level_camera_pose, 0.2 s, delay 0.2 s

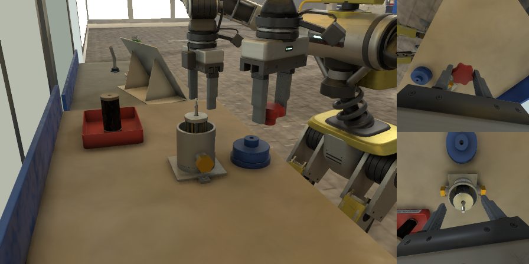R 10 237 778, 0 100 0, 47 0 -88, 80. L 120 186 539, 0 100 0, -75 0 -66, 45. Base. Camera 417, 0 38 92, 100 -1 0
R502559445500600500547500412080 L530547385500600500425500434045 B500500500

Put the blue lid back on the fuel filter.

R520569449500600500547500412078 L530547385500600500425500434035
